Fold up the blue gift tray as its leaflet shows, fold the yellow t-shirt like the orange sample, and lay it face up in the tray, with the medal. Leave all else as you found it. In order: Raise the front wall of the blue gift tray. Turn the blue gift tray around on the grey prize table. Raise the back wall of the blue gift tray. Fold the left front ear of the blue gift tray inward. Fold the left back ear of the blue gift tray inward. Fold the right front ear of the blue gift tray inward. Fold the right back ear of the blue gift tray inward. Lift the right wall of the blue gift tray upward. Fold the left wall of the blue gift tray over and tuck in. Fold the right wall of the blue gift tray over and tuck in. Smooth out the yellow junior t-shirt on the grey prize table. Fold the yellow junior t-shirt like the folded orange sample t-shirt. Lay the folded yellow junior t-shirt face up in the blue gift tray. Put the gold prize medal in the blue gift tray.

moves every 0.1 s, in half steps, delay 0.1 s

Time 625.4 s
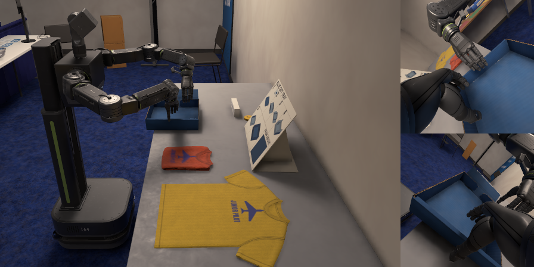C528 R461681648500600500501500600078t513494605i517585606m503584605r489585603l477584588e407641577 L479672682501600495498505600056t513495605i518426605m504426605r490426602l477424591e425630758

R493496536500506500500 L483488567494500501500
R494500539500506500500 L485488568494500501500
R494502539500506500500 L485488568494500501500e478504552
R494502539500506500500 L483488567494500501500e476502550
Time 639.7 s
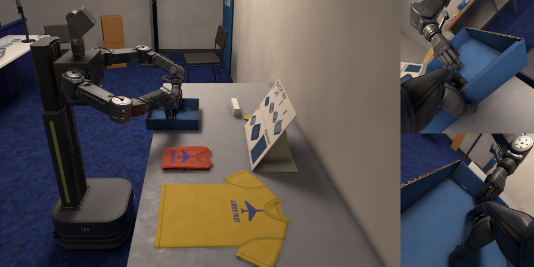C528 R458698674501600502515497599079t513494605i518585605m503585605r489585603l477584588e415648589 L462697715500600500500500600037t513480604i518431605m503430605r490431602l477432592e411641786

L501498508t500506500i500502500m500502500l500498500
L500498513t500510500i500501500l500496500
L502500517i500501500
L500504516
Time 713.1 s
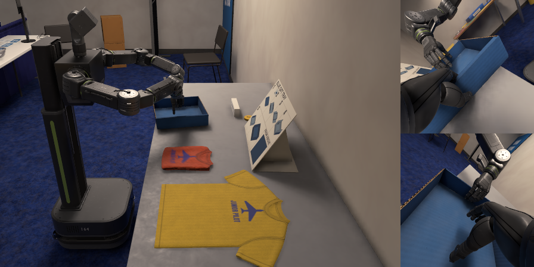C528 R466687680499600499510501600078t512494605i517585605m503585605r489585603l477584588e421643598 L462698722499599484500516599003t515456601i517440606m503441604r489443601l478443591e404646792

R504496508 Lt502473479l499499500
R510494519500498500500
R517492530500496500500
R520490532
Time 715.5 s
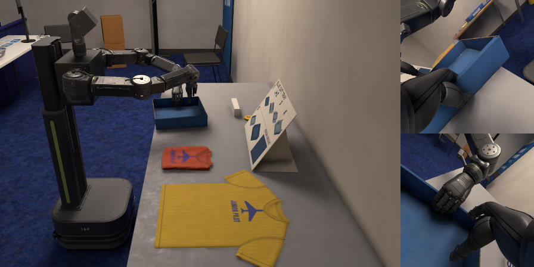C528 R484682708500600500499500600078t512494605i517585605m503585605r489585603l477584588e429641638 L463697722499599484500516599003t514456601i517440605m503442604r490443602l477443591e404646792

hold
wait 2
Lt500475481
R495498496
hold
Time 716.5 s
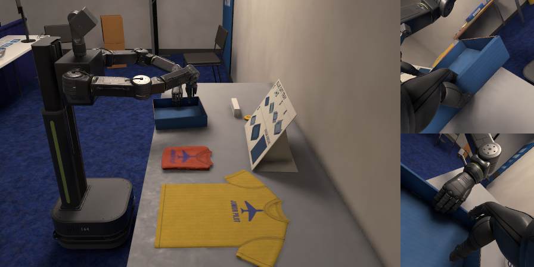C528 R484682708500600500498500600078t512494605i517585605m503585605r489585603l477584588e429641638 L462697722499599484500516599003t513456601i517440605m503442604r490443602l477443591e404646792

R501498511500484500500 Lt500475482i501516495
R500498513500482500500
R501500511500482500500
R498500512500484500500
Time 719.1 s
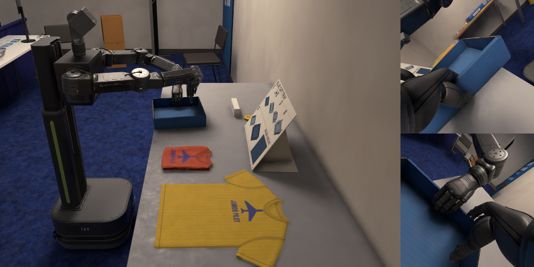C528 R485684712500600502482498598079t512494605i517585605m504586604r489585603l477584588e426639657 L462697722499599484500516599003t513457601i518441605m503442604r489444602l477442591e405646792

Ri500498501
R494518495
Rm500497503
hold
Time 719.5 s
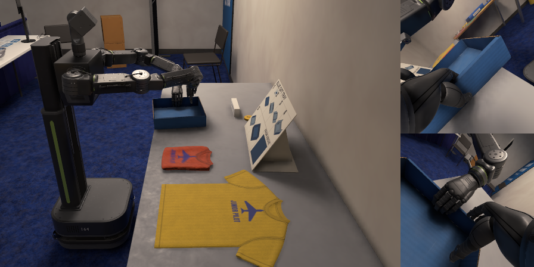C528 R485684711500600503482497598079t512494605i517585605m503586604r489585603l477584588e426640654 L462697722499599484500516599003t513457601i518441605m503442604r489444602l477442591e405646792

Ri501498500m500497503
Rm500497503
hold
Rm500497503 Lt500476484m501507497
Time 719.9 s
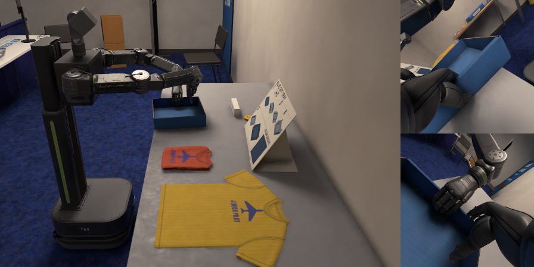C528 R485684712500600504482496598078t512494605i518585605m503586605r489585603l477584588e427640653 L462697722499599484500516599003t513457601i518441605m503442604r489444602l477442591e405646792

hold
Ri500498501m500496503
R495522496
R495524493
hold
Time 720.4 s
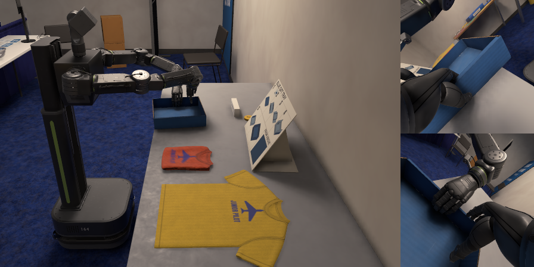C528 R485684712500600504482496598078t512494605i518584606m504586605r489585603l477584588e426640654 L462697722499599484500516599004t513457601i518441605m503442604r489444602l477442591e405646792

R495526491i499499500
Rm499495503
R495528491
Rm499494503
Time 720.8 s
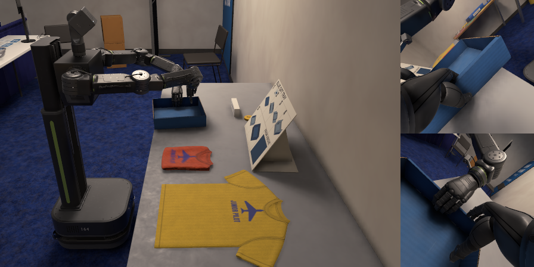C528 R485684711500600505482495598079t512494605i518585605m504587605r489585603l477584588e427640653 L462697722499599484500516599004t513457601i518441605m503442604r489444602l477442591e405646792

Rm500493503
Ri500497501m500492503
Rm500491503
hold
R495528493m500490503
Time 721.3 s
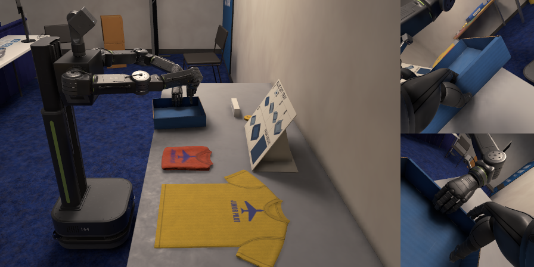C528 R485684711500600505482495598080t512494605i517585605m503588605r489585603l477584588e427641652 L462697722499599484500516599004t513457601i518441605m503442604r489444602l477442591e405646792

hold
Rm500489503
Ri500497501
Rm500488503
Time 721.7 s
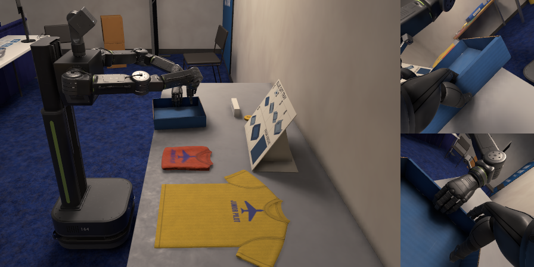C528 R485684711500600506482494598080t512494605i517585605m503588605r489585603l477584588e427641652 L462697722499599484500516599004t513457601i518441605m503442604r489444602l477442591e405646792

Rm500487503
Ri500496500
Rm500487503
Rm500486503
R497528495
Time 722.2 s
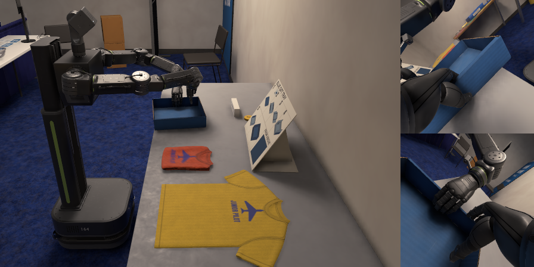C528 R485684711500600506482494598078t512494605i517583605m503587605r489585603l477584588e427641652 L462697722499599484500516599004t513457601i518441605m503442604r489444602l477442591e405646792

Ri500499500m500486503
Rm500485503
hold
R495528493
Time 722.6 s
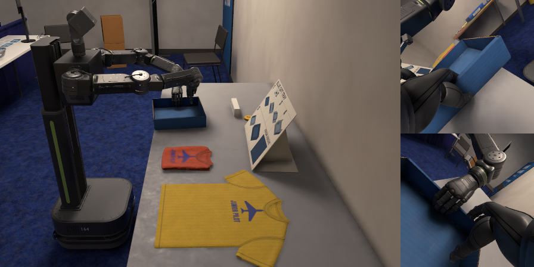C528 R485684711500600506482494598078t512494605i518583605m503587605r489585603l477584588e427640653 L462697722499599484500516599004t513457601i518441605m503442604r489444602l477442591e405646792

Ri500500501m500485503 Lt501476484r501506498
Rm500484503
Ri501501501
Lt500482490i499512497m500505498r500505499
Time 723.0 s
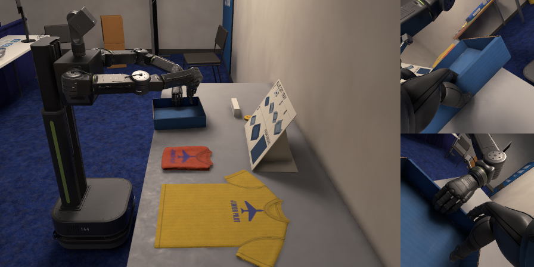C528 R485684711500600506482494598078t512494605i517583606m503586605r489585603l477584588e427641652 L462697722499599484500516599004t513457601i518441605m503442604r490444602l477442591e405646792

Rm500483503 Lt498490495i499507499m500502499r500504499
Ri500502499 Lt497494497i500505499m501501499
Lt497497498i500503499r501503499l500499500
Ri500504498m500482503 Lt498498499i501502500m501500500r501502499
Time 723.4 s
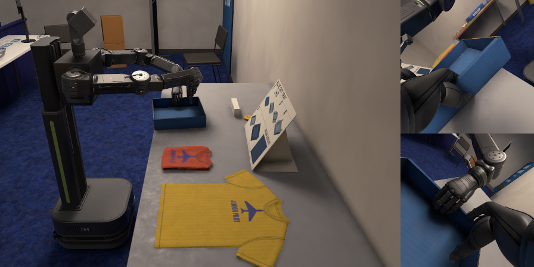C528 R485684711500600506482494598077t512494605i518582606m503587605r489585603l477584588e427641652 L462697722499599484500516599005t512458602i517440605m503441604r489444602l477442591e405646792

Ri501505498 Lt499498499i500501500
Ri501506497 Lt500496499i500502500
Ri501507496m501481502 Lm499500500
Ri501508496 Lm499501500
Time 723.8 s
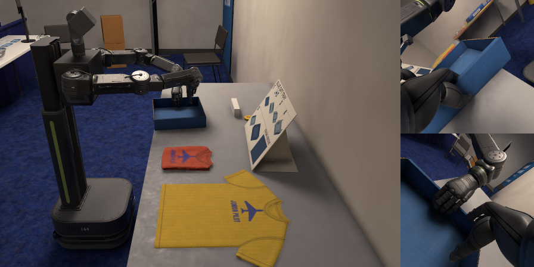C528 R485684711500600506482494598077t512494605i517582606m503586605r489585603l477584588e427641652 L462697722499599484500516599007t512460602i517440605m504441604r490443602l477442591e405646792

Ri501508495 Lt500497499r500502499
Ri500503499 Lt500499500r500501499
Ri500497502 Li500502500
Ri499495503m501482503 Lt500501500i500501500m501500500r500501500
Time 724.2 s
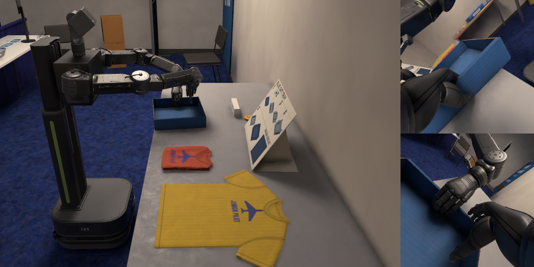C528 R485684711500600506482495598080t512494605i518590603m503585604r489585603l477584588e427641653 L462697722499599484500516599007t512460603i517440605m503441604r490443601l477442591e405646792

Lt500501500m500499500r500499500
Lt500502501i500500499
Lt501501501
Lt501498499i500503499r500499501
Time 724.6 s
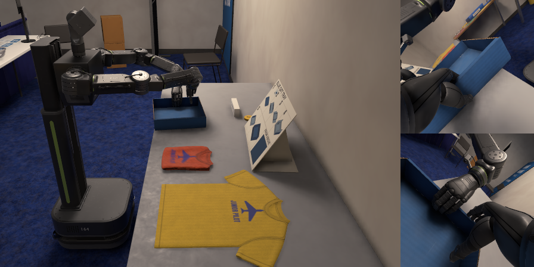C528 R485684711500600506482495598078t512494605i517585605m503585604r489585603l477584588e427641653 L462697722499599484500516599010t512462604i517439605m504440605r490442601l477442591e405646792

Rm502482504 Lt500510501i500510501m500508501r500505501l500504500
R498518490 Lt500502501i500499501m500504501r500504500l500505500
R498500490 Lt500502501i500501500m500499500l500502500
R499478489 Lt502486494i500507497m500501498r500503499
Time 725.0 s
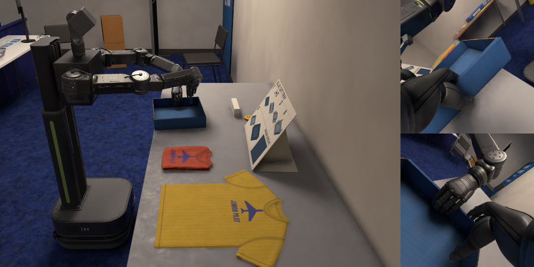C528 R485684711500600506482495598078t512494605i517585605m503586606r489585603l477584588e427640652 L462697722499599484500516599012t513466604i518441606m503443606r490444602l477444591e405646792

R499456486m501481501e504464495 Lt503474486i500516495m500506497r500504499l500501500
R497450485m500486499e504460495 Lt505468478i499520493m500510496r500505499
Rm499510498 Lt504471480i499518494m500508497r501506498l500503500
R492482494m499515498 Lt504472481
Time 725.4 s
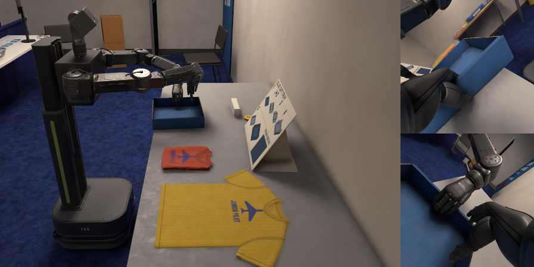C528 R486678709500600501482499598069t512494605i517585605m504568608r489585603l477584588e427635651 L463697722499599484500516599004t514459602i517443605m503444604r489445602l477444592e404645792

Rm499514498 Ll500501500
Rm500508498 Li500519493r500504499l500499500
hold
R488494483500502500500
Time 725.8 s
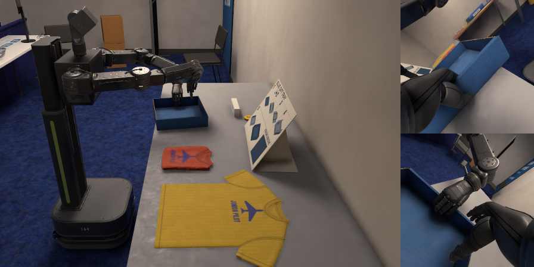C528 R486677709500600500482500598077t512494605i517585605m503583605r489585603l477584588e427634651 L463697722499599484500516599003t514459602i517443605m503444604r490446601l477446592e404645792

R478490458500506500500e515494403 L495498496e501502498
R468488435500508500500e516488365 L495498496e500504500
R460486420502510501500e505484359
R457486417502510501500 L501498498
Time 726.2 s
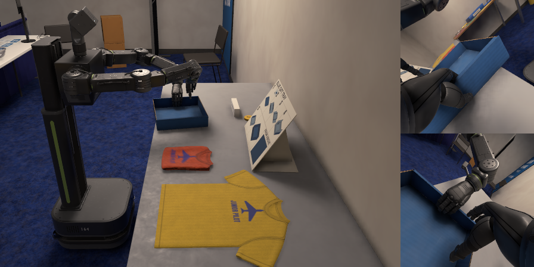C528 R483675702501600500486501599078t512494605i517585605m504585605r489585603l477584588e430633631 L462697722499599484500516599003t514459602i517443605m503444604r490446602l477445592e404645792

R458482419502510501500 L510498500500502500500
R460484420500510503500 L517500501500504500500
R461484418500508503500 L521500499500506500500
R461484418500508503500e470486410 L521500497500506500500t502473482r500504499l500501500
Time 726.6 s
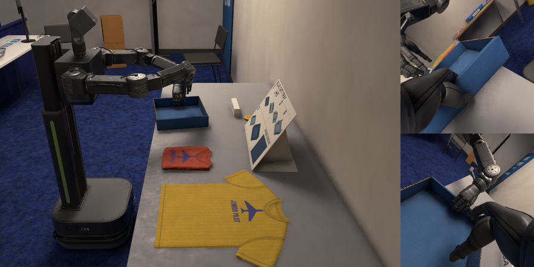C528 R476672688501600500492500600078t512494605i517585605m504585605r489585603l477584588e427631611 L464697722499599484501516599003t514459602i517443605m503444604r490446602l477445592e406645790

R461482418500510500500e466486412 L520498498498506499500
R461482418499510502500e463490417 L520498498498506499500
R461482421499510502500e460494423 L521496499
R461482421500510503500e459492430 L520498498501506498500
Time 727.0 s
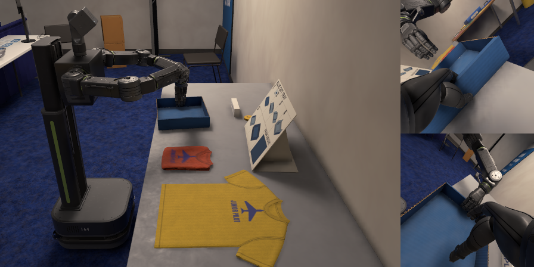C528 R471670676501600500497500600078t512494605i517585605m504585605r489585603l477584588e422629599 L468697722498599484505517599003t514459602i517443605m503444604r489446602l477446592e408646787

R463482420500510503500 L521498499
R463482420500510503500 L521498499501506498500
R463482420500510500500 L521498499500506500500
R463482420500510500500 L520498498500506500500
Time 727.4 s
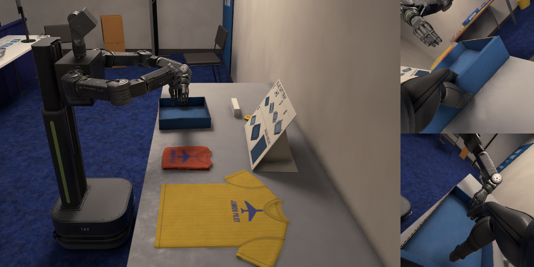C528 R464667661500600500504500600078t512494605i517585605m504585605r489585603l477584588e412628583 L472697722498599484509516598003t514459602i517443605m503444604r489446602l477446592e412648783

R463482420500510500500 L520498498
R463482420499508502500 L520498498498504499500
R463482422499508502500e443496450 L520498501500506497500
R463482422499510502500e439494452 L521498499501506498500
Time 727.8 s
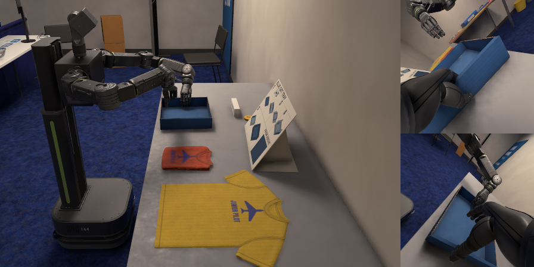C528 R459664649501600500509500600078t512494605i517585605m504585605r489585603l477584588e404628575 L476697722497599484511516598003t514459602i517443605m503444604r489446602l477446592e415648779

R463482422499510502500 L520498501501506498500t501473482r501505498l500499500
R467486433499508502500 L516498500500504500500
R479490459 L510498500
R491494482
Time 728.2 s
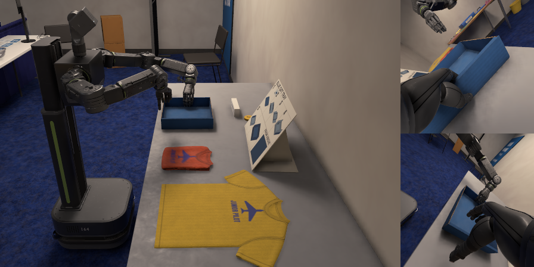C528 R453662635500600500515500599078t512494605i517585605m504585605r489585603l477584588e394628567 L479697722497599485515516598003t514459602i517443605m503444604r490446601l477445592e418648774

hold
Lt501474483l500501500
hold
hold
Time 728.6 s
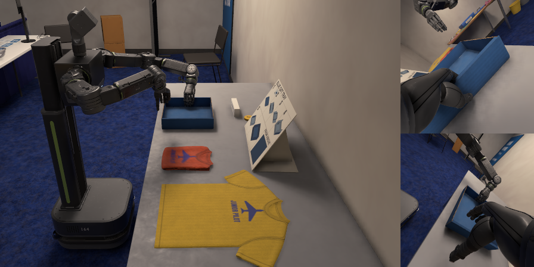C528 R452661633500600500515501599078t512494605i517585605m504585605r489585603l477584588e392628566 L480697722497599485515516598003t513459602i517443605m503444604r490446601l477445592e418648773

hold
R500500503
R502500504 L496498502
hold
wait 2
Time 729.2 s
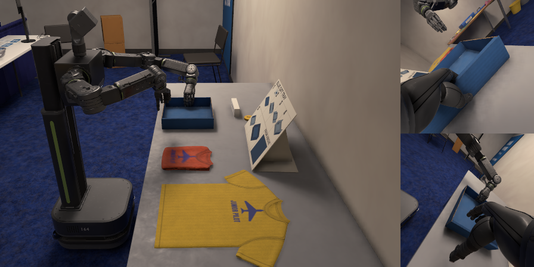C528 R452661633500600499515501599078t512494605i517585605m504585605r489585603l477584588e392628566 L480697722497599485515516598003t513459602i517443605m503444604r490446601l477445592e418648773

L498498496t500476485i500517494r500504499
L498498493t500489494i500508498m500503499r500502500
L498496490t500501500i500499500m500499500r500499500
L498494490l500499500
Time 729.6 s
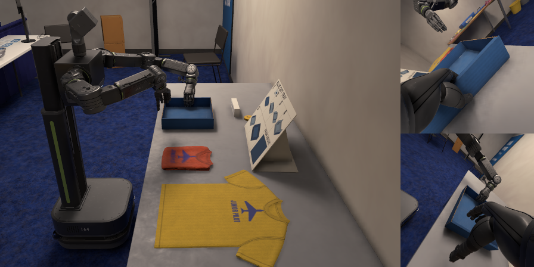C528 R452661633500600499515501599078t512494605i517585605m504585605r489585603l477584588e393628566 L480697721497599485515516598005t513460602i517442605m503444604r489446602l477446592e418648773

L498494493t500501500i500498500m500498500r500498500l500497500
L498496496t500501500i500498500m500498500r500498500
Lt500503500i500497500m500496500r500496500l500495500
Lt499519501i500491501m500490501r500490500l500491500
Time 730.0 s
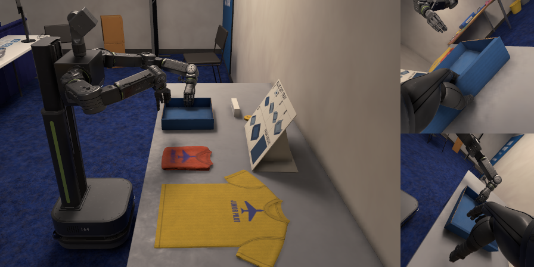C528 R452661633500600499515501599078t512494605i517585605m504585605r489585603l477584588e392628566 L480697720497599484515516598011t514463603i517439605m503441604r489443602l477442592e418648773

Lt499526502i500485501m500485501r500486500l500489500
Lt499524501i501487500m500487500r500488500l500490500
Li501494499m501493500r500494500
Lt500507500i500500499m501500500l500497500
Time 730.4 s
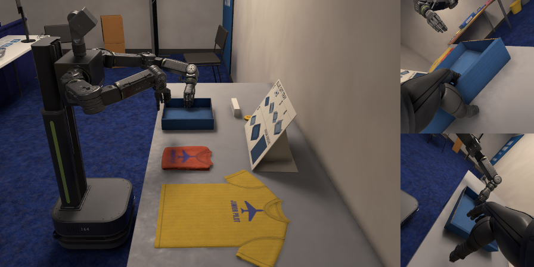C528 R452661633500600499515501599078t512494605i517585605m504585605r489585603l477584588e392628566 L480697720497599484515516598051t512489604i518425605m503426605r489429602l477430592e418648773

L497494500i500503500m500503500l500497500
L498472499i500503500l500498500
L497446497i500503500m500502500e502472504
L493428496e500462510
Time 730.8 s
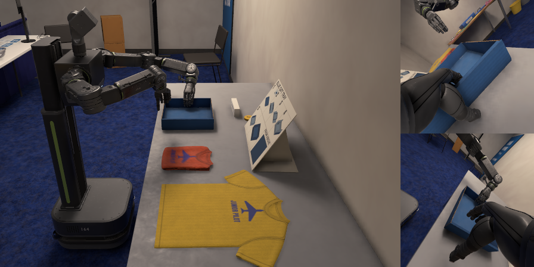C528 R452661633500600499515501599078t512494605i517585605m504585605r489585603l477584588e392628566 L480694720497599484515516598052t513492605i518428605m503428605r489429602l477427592e418647773

L487422500
L483422502i500501500
L479426506500500500500
L464434509504500498500
